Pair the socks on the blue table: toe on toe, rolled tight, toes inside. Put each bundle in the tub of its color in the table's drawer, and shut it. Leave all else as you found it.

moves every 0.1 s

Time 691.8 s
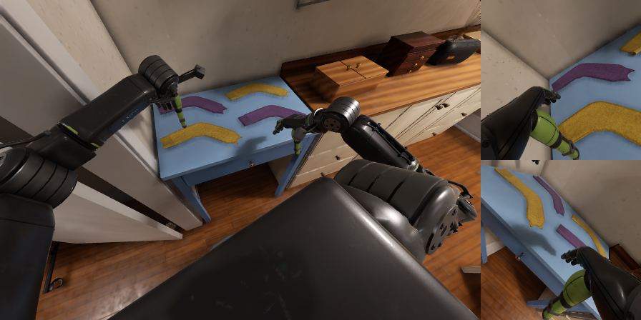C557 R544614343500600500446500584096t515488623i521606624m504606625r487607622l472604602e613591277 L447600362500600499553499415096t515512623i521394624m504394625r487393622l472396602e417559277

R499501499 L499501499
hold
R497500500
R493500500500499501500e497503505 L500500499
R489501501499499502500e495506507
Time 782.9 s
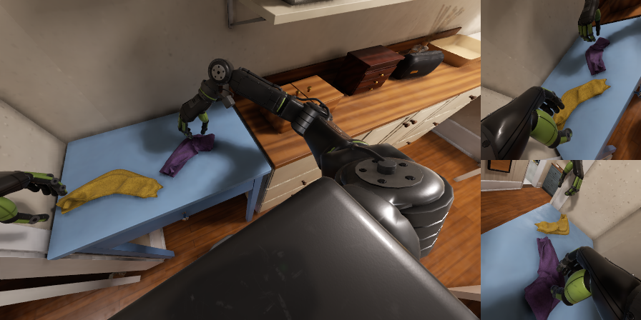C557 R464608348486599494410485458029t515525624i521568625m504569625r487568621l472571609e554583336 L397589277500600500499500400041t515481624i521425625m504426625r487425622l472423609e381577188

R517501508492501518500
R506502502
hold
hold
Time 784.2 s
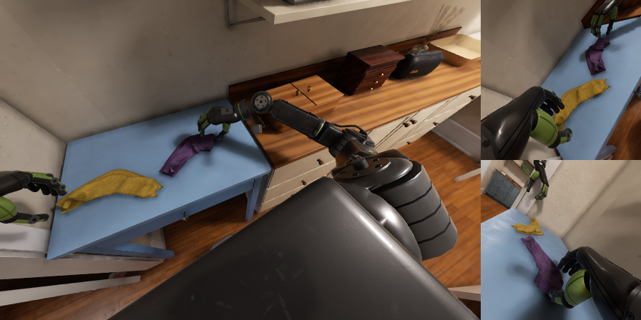C557 R475615350451587496413451493043t515518624i521575625m504575625r487575621l472578609e584594320 L397589278500600500499500400041t515481624i521425625m504426625r487425622l472423609e381577189

R500519499
R500513499
hold
R500501500
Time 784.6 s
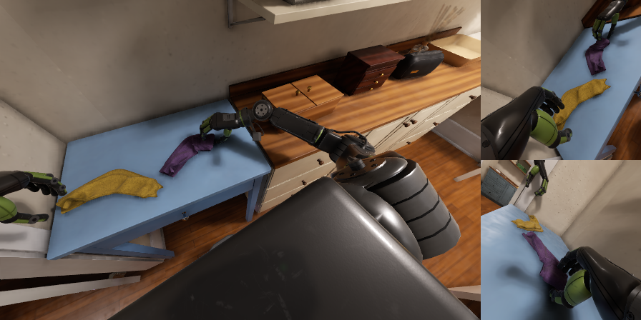C557 R474620350450587497414450495043t515518624i521575625m504575625r487575621l472578609e584596318 L397589277500600500499500400041t515481624i521425625m504426625r487425622l472423609e381577189

hold
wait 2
R500502499t500506500i500496500m500495500r500495500l500494500
R499502499
R499503500t500506500i500496500m500495500l500495500
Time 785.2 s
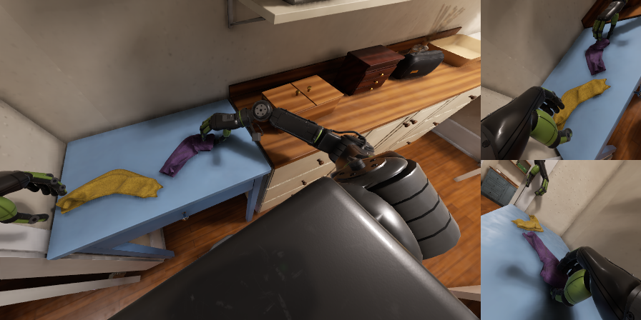C557 R474620349450587497414450495034t515523625i521572625m504571625r487571621l472573609e584596318 L397589277500600500499500400041t515481624i521425625m504426625r487425622l472423609e381577189

Rt500505500i500496500m500495500r500495500l500495500
R500502499t500504500i500496500m500495500l500495500
R499502499t500504500i500496500m500495500r500495500l500495500
R499503499t500505500i500496500m500495500r500495500l500495500
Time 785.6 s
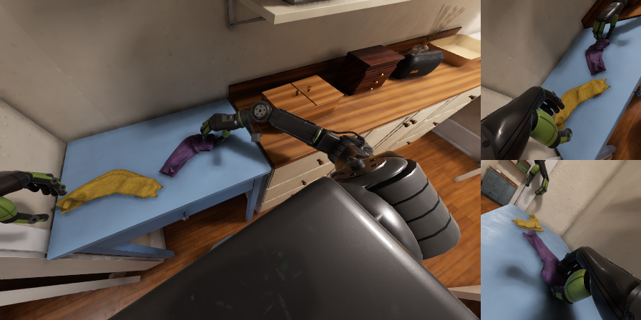C557 R474621349450587497414450495025t515527625i521568625m504566625r487567621l472567609e583597318 L397589277500600500499500400041t515481624i521425625m504426625r487425622l472423609e381577189

R499503500t500505500i500496500m500495500r500495500l500495500
Rt500505500i500496500m500495500r500495500l500495500
R500502500t500505500i500496500m500495500r500495500l501495500
R499502500t500505500i500496500m500495500r500495500l501495500
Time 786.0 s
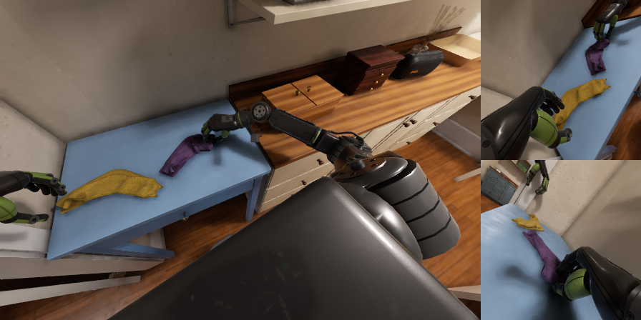C557 R473621350450587497414450495012t515534625i521562625m504559625r487559621l472560609e583597318 L397589277500600500499500400041t515481624i521425625m504426625r487425622l472423609e381577189

R499502499t500505500i500496500m500495500r500495500l500495500
R499502499t500505500i500496500m500495500r500495500l500495500
R499503499t500505500i500496500m500494500r500495500l500495500
R499503500t500506499i500495500m500494499r500495500l500495500
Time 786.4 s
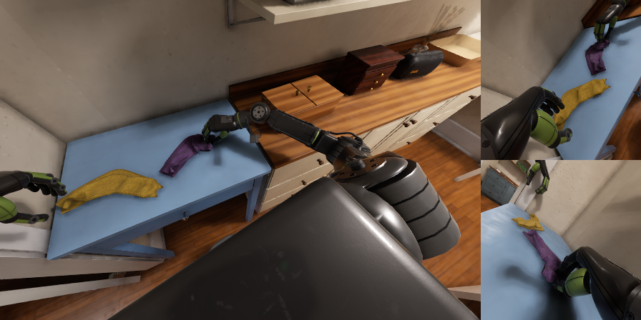C557 R473622349450587497414450495004t515538625i521558626m504554626r487553622l472554609e582598318 L397589277500600500499500400041t515481624i521425625m504426625r487425622l472423609e381577189

R499502500t500508499i500495500m500493499r501495500l500495500
Rt500505500i500494500m500492499r501495500l500496500
R499501499500499499500t500503499i500493499m500497499r500496500
R495494499501496491500i500491498
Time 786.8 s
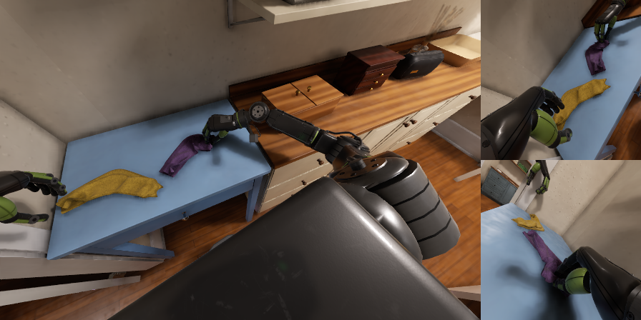C557 R472622349452588496413452493002t515537626i521555627m503552627r487548622l472549609e581598318 L397589278500600500499500400041t515481624i521425625m504426625r487425622l472423609e381577189

R492486499502493482500i500491498
R491481500503491478500t500510497i499496498m501495498
R490482499504490478500t501515496i499495498m501493498
R487484498504490479500t501519494i499493497m501493497
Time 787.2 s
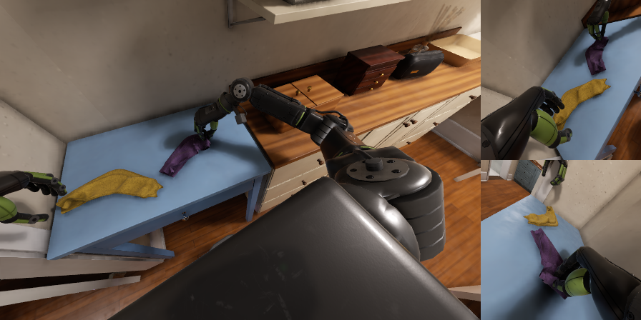C557 R469614349483599497404483478001t515537626i521554626m504551627r487547622l472549609e570589330 L397589277500600500499500400041t515481624i521425625m504426625r487425622l472423609e381577189

R484487498505489480500
R480490497506487481500
R477492496507486482500
R477495493508485482500
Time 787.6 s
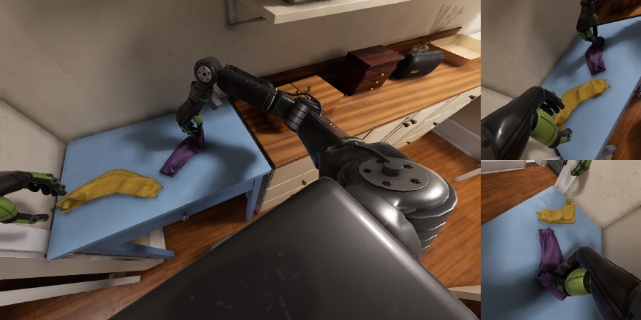C557 R461610349512599507410514460000t515538626i521554626m504551627r487547622l472549609e548580338 L397589277500600500499500400041t515481624i521425625m504426625r487425622l472423609e381577189

R478498490508485483500
R481502486509485484500
R484507483510484485500
R485512480510483487500
